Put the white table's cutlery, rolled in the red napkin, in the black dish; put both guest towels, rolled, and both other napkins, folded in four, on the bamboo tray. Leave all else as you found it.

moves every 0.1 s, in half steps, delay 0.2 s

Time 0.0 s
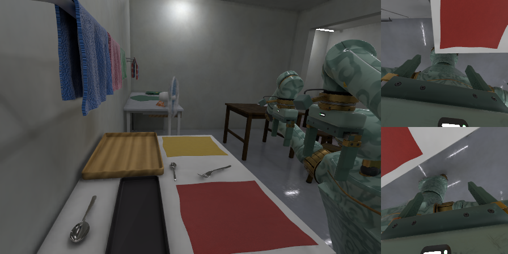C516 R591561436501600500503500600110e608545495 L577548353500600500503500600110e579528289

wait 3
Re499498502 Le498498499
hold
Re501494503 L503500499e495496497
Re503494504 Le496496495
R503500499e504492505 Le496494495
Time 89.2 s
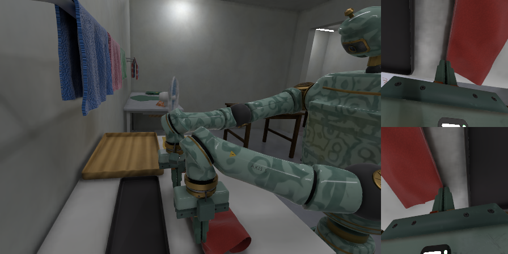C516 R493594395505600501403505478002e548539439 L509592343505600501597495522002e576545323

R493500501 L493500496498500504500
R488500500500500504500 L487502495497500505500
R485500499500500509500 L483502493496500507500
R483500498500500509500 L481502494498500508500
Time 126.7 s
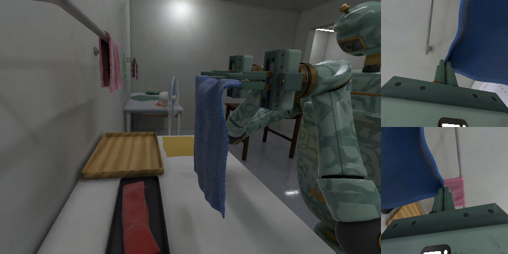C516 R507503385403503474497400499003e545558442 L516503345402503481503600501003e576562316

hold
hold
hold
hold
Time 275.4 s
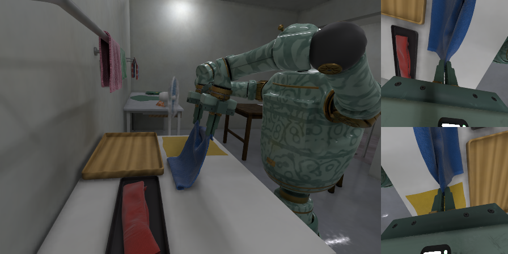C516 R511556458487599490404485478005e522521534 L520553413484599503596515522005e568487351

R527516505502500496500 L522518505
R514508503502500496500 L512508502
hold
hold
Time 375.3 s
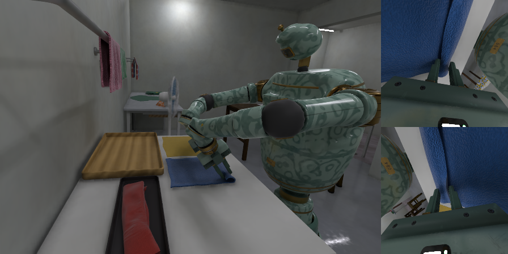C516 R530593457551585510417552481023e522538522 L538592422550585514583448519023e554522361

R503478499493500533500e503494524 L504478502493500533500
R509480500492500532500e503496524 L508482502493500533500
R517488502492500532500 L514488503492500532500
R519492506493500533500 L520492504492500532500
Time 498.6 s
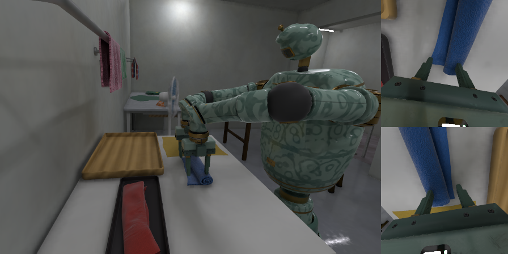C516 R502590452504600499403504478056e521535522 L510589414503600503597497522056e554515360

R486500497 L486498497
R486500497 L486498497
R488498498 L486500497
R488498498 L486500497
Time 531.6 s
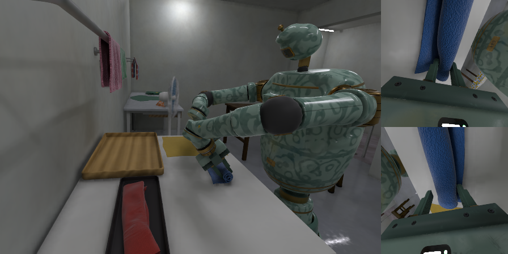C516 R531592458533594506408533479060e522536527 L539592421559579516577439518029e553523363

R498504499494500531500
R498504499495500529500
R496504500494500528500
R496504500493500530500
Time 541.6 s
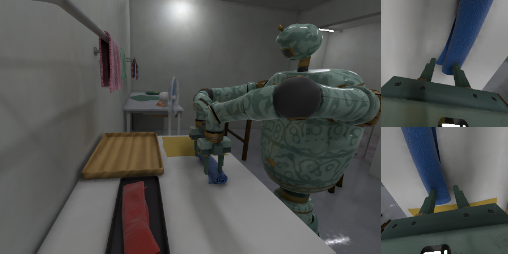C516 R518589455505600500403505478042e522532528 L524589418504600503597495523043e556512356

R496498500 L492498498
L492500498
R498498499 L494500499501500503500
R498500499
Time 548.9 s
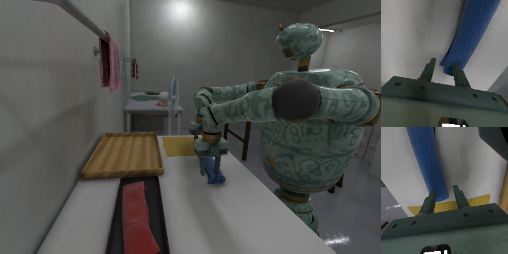C516 R517585455501600498402500478042e522531529 L522590417503600503597497523043e556513357

R506498501500500504530
R512498502498500508500
R516500504498500512500
R519504503496500516500
R517508502496500516500
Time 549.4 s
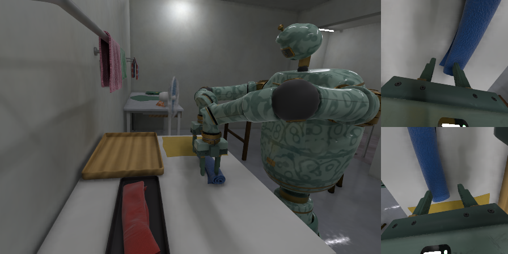C516 R518585456497600498403496478072e522530530 L522590417503600503597497523043e556513357

R514514503498500512500
R510520503499500511500
R508524502
R504526500498500504500
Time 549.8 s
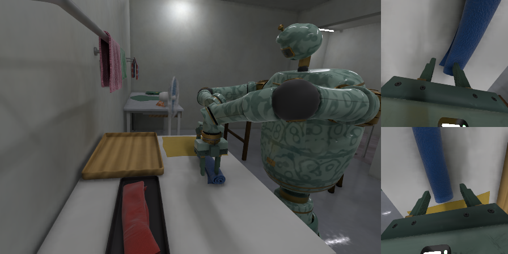C516 R521587456486599495404485478072e523533531 L522590417503600503597497523043e556513357

R500528500
R500522500
R500516500
hold
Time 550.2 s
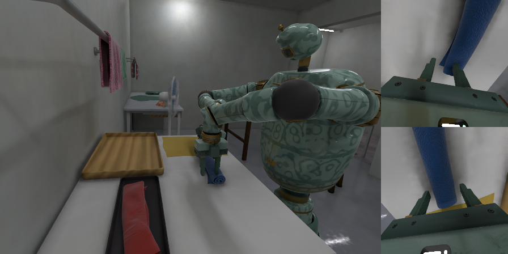C516 R522593456483598494404483479072e524537532 L522590417503600503597497523043e556513357

hold
hold
hold
hold
hold
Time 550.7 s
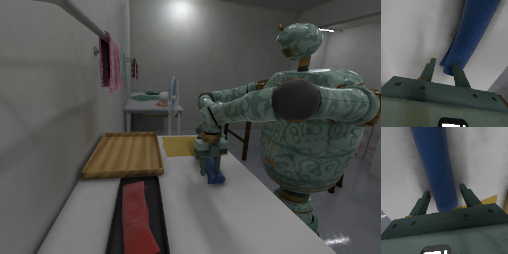C516 R522595456483598494404483478072e524538532 L522590417503600503597497523043e556513357

hold
R500498500500500500497
hold
R500500500500500500497
hold
R502500501500500500497
hold
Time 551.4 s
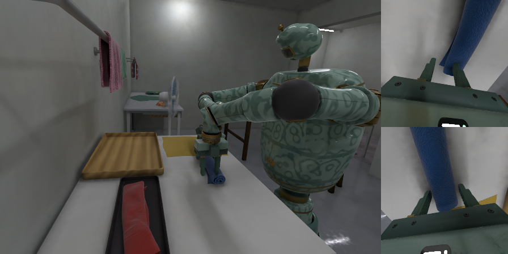C516 R522595456484598494404483478066e524538532 L522590417503600503597497523043e556513357

R500498500500500500497
hold
R501498498500500500497
R503500499
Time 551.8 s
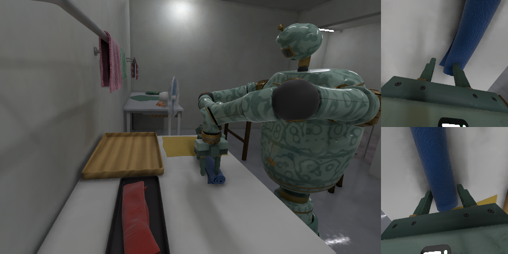C516 R522595456484598494404483478060e524538532 L522590417503600503597497523043e556513357

R502500501500500500497
hold
R500498500500500500497
hold
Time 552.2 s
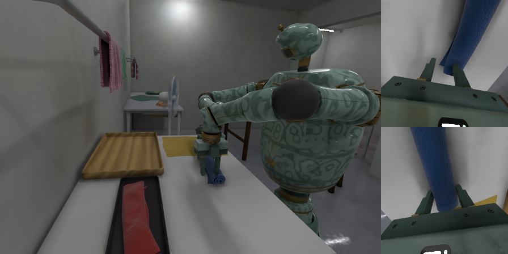C516 R522595456484598494404483478054e524538532 L522590417503600503597497523043e556513357

R500500500500500500497
R502500501
R502500501500500500497
hold
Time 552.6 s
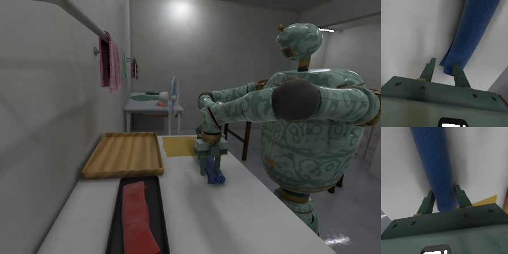C516 R522595456484599494404483478049e524538532 L522590417503600503597497523043e556513357

R500498500500500500497
hold
R500498500502500501497
hold
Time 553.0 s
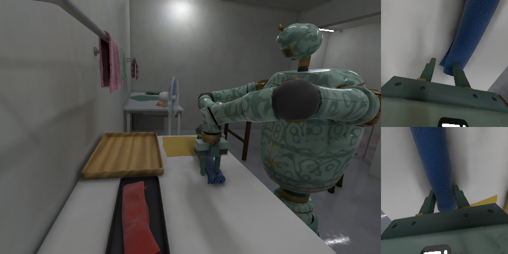C516 R522595456484599494404483478043e524538532 L522590417503600503597497523043e556513357

R503500499500500500497
hold
R502500501500500500497
hold
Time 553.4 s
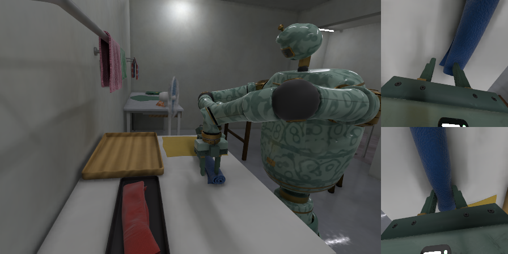C516 R522595456484599495404483478037e524537531 L522590417503600503597497523043e556513357

R500500500500500500497
hold
hold
hold
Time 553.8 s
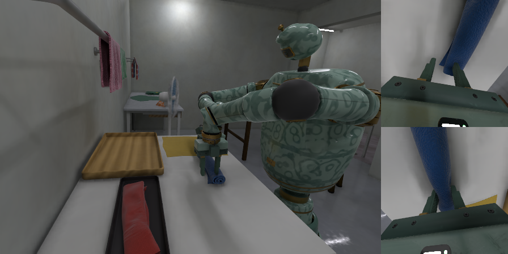C516 R522595456484599495404483478031e524537531 L522590417503600503597497523043e556513357

hold
hold
hold
R500502500
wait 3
R500502500
hold
R500502500
R500502500
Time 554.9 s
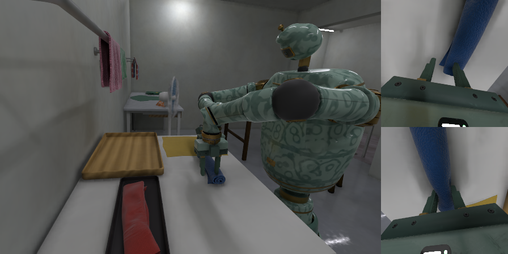C516 R521595456484598495404483478032e524538531 L522590417503600503597497523043e556513357

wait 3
L502488501499500502500
L504478500498500504500
L504472500498500504500
L502476501500500504500
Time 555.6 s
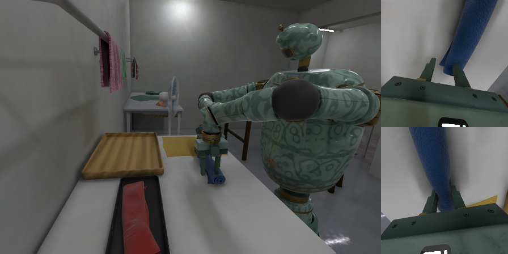C516 R521595456484599495404483478032e524538531 L522588417502600502597498523043e556511357

L500484500
hold
hold
hold
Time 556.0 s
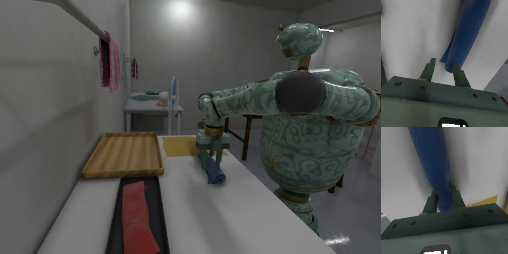C516 R521595456484599495404483478032e524538531 L522584417499600502597500523043e557509356

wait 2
L508498502498500504527
L513498505498500508500
L518496505498500512500
L522498505496500516500
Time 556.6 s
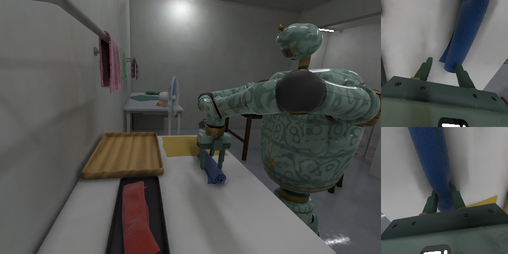C516 R521595456484599495404483478032e524538531 L524584418497600501597503523070e557508356

L523504504495500518500e504484497
L520512504496500516500e500488504
L516518504498500512500
L510524503499502511500
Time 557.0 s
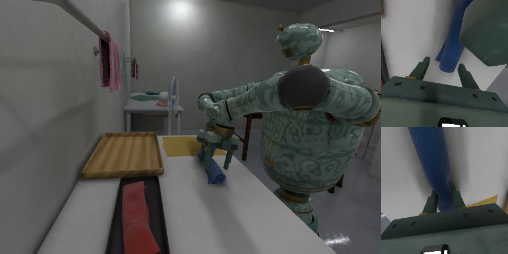C516 R521595456484599495404483478032e524538531 L528585419484599498596516523070e558506356

L504528500
L503530499499500502500
L500526500
R500500500 L499516502
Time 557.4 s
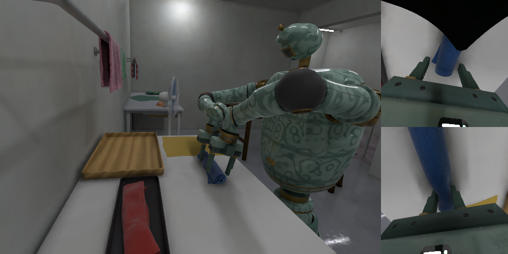C516 R521595456484599495404483478031e524538531 L529592419480598497595521522070e557509356

L500508500
hold
hold
hold
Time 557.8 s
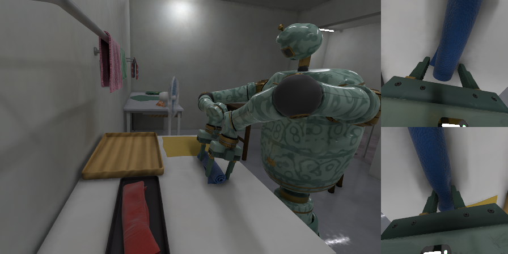C516 R521595456484599495404483478031e524538531 L529594419480598497595521522070e557511356

L502498501500500500497
hold
L500500500500500500497
L500500500
L500500500500500500497
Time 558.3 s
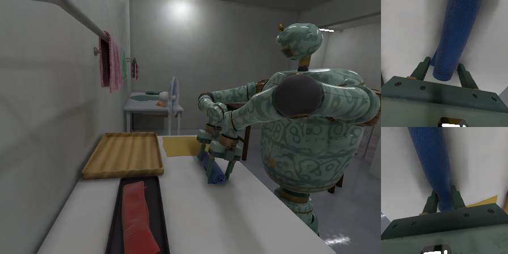C516 R521595456484599495404483478031e524538531 L529594419480598497595521522064e557511356

hold
L502498501500500500497
hold
L500500500500500500497
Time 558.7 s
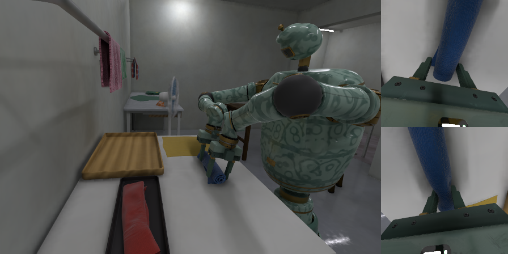C516 R521595456484599495404483478031e524538531 L529594419480598497595521522058e557511356

L500500500
L500500500500500500497
hold
L502498501500500500497
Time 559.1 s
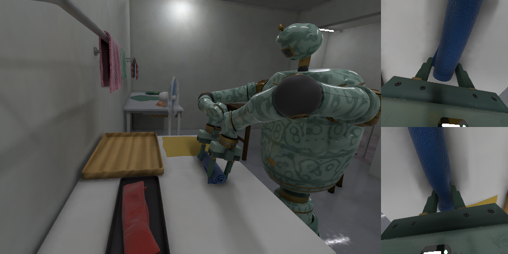C516 R521595456484599495404483478031e524538531 L529594419480598497595520522052e557511356

hold
L500498500499500502497
L500500500
L500500500500500500497
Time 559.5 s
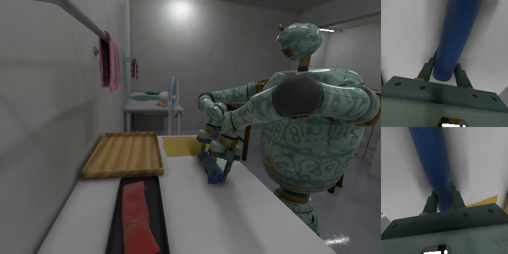C516 R521595456484599495404483478031e524538531 L529594419479598497595521522046e557511357

hold
L501500498500500500497
hold
L502498501500500500497
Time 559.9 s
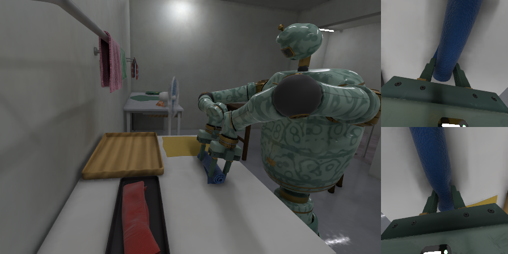C516 R521595456484599495404483478031e524538531 L529594419479598497595521522040e557511357

hold
L500500500500500500497
L500500500
L500500500500500500497
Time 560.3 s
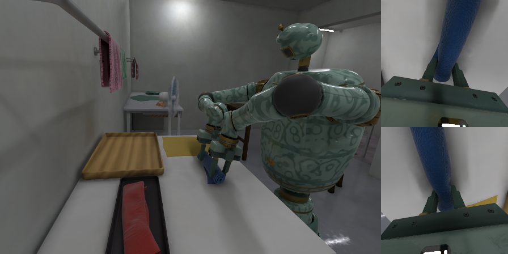C516 R521595456484599495404483478031e524538531 L529594419479598497595521522034e557511357

hold
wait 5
L500502500
hold
hold
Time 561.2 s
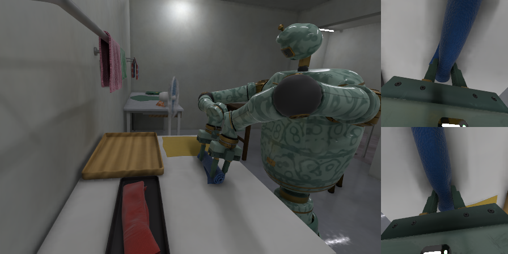C516 R521595456484599495404483478031e524538531 L529594419479598497595521522031e556511357

hold
L500502500
hold
L500502500
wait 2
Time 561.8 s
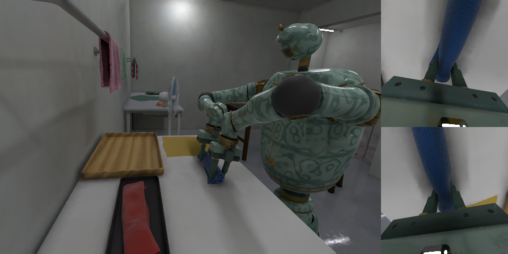C516 R521595456484599495404483478031e524538531 L529595419479598497595521522031e556511357

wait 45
R498492499499500502500 L498494499
R496482498498500504500 L496484498
R492472498500500504500 L492472498
R489464499500500504500 L489464499
R488460498 L488460498
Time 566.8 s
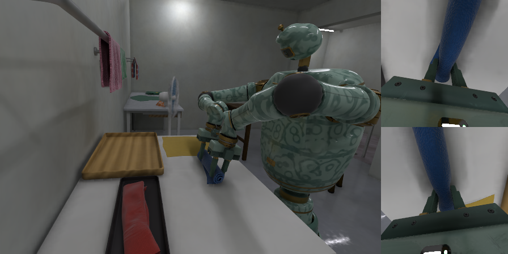C516 R520592456482598494404481479031e523536531 L528591419479598497595521522031e557509356

R486460497 L488460498
R484462496 L486462497
R486464497 L486464497
R490470497 L489470499
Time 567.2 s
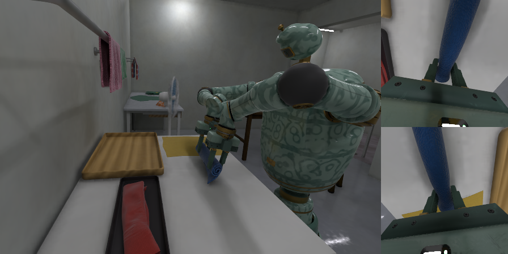C516 R517584455481598494404480478031e522530531 L525583418479598497595521522031e558504356

R492478498 L492478498
R496488500 L496488498
hold
hold
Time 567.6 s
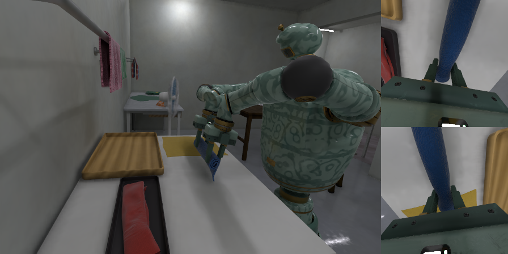C516 R515579455481598494404480479031e522526531 L523578418479598497595521522031e559501355

hold
hold
hold
hold
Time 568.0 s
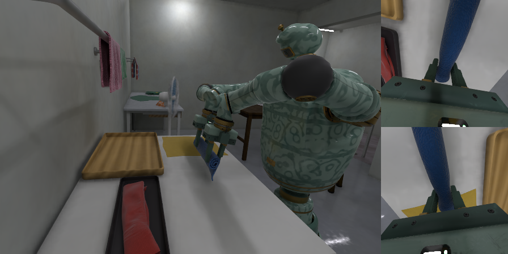C516 R515579455481598494404480478031e522526531 L523578418479598497595521522031e559501355

hold
hold
B500498500
B500497500
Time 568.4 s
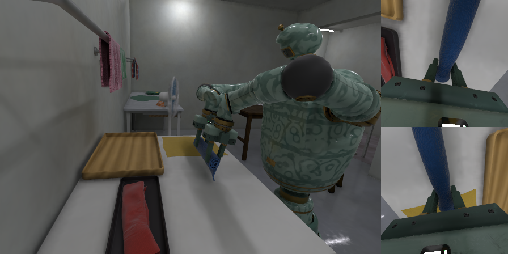C516 R515579455481598494404480478031e522526531 L523578418479598497595521522031e559501355

B501495500
B501494500
R500498500 B501493500
B501492500
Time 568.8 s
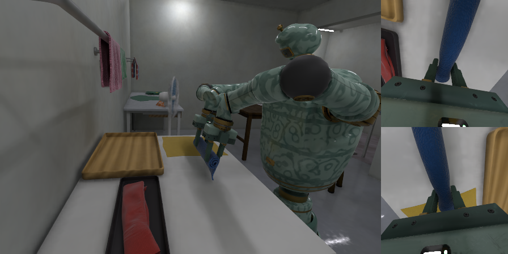C516 R515579457481598494404480478031e521526532 L522578419479598497595521522031e558501357

B501491500
B500490500
B500490500
B501490500
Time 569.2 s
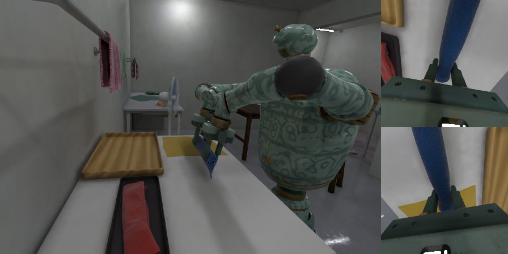C516 R513579460481598494404480478031e520526536 L521578423479598497595521522031e557501361

B501490500
B501490500
B501490500
B501491500
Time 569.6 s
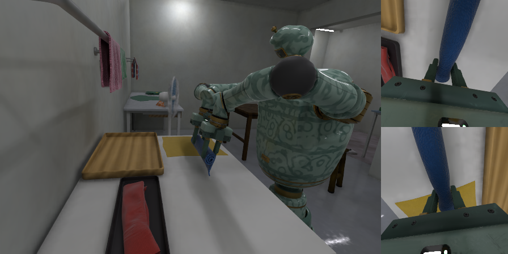C516 R512579464481598494404480478031e519526540 L520578427479598497595521522031e556501365

B501493500
B501494500
B500495500
B500496500
